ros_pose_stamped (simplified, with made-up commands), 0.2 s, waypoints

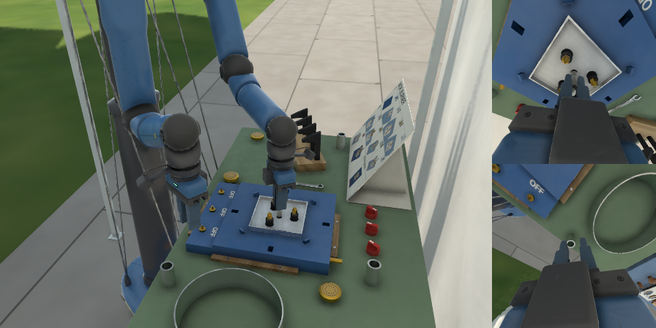R 318 -395 180, 0 0 -100, 89 -45 0, 24. L 446 -143 90, 0 0 -100, -64 76 0, 12. Base. Camera 736 -1004 768, -35 78 -52, 91 40 -1
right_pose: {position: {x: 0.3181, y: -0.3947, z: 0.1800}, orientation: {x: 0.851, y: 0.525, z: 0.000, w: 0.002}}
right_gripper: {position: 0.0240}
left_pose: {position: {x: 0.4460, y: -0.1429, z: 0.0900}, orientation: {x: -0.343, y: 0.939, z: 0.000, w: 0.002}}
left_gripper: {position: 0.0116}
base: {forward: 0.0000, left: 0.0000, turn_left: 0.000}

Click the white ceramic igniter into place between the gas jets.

right_pose: {position: {x: 0.3195, y: -0.3957, z: 0.1787}, orientation: {x: 0.851, y: 0.525, z: -0.001, w: 0.001}}
left_pose: {position: {x: 0.4458, y: -0.1429, z: 0.0900}, orientation: {x: -0.344, y: 0.939, z: 0.001, w: 0.002}}
left_gripper: {position: 0.0001}
base: {forward: 0.0003, left: 0.0001, turn_left: 0.000}
